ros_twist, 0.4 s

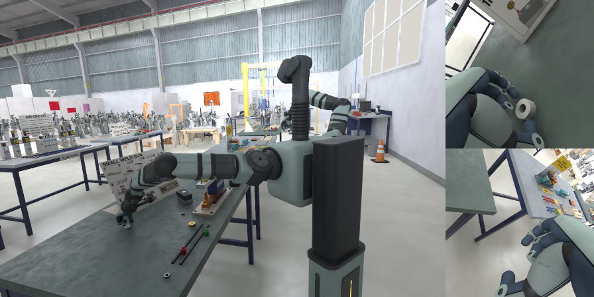R 510 -407 314, 0 0 -100, 98 -20 0, 26, tips 13 13 91, 13 66 91, 5 37 62, -8 34 55. L 489 598 6, 1 0 -100, -90 -43 -1, 22, tips 13 -15 91, 14 -63 91, 5 -37 62, -8 -34 56. Base. Camera -544 706 518, 84 -50 -19, -52 -85 -6

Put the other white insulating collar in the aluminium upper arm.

right_twist: {linear: {x: 0.000, y: 0.000, z: 0.000}, angular: {x: 0.00, y: 0.00, z: 0.00}}
right_gripper: {position: 0.026}
right_thumb: {thumb_x: 0.000, thumb_y: 0.000, thumb_z: 0.000}
right_index: {index_x: 0.000, index_y: 0.000, index_z: 0.000}
right_middle: {middle_x: 0.000, middle_y: 0.000, middle_z: 0.000}
right_ring: {ring_x: 0.000, ring_y: 0.000, ring_z: 0.000}
left_twist: {linear: {x: 0.000, y: -0.001, z: -0.015}, angular: {x: 0.00, y: 0.00, z: 0.00}}
left_gripper: {position: 0.014}
left_thumb: {thumb_x: 0.003, thumb_y: -0.012, thumb_z: 0.000}
left_index: {index_x: 0.001, index_y: 0.018, index_z: 0.000}
left_middle: {middle_x: 0.000, middle_y: 0.000, middle_z: 0.000}
left_ring: {ring_x: 0.000, ring_y: 0.000, ring_z: 0.000}
cmd_vel: {linear: {x: 0.000, y: 0.000}, angular: {z: 0.000}}
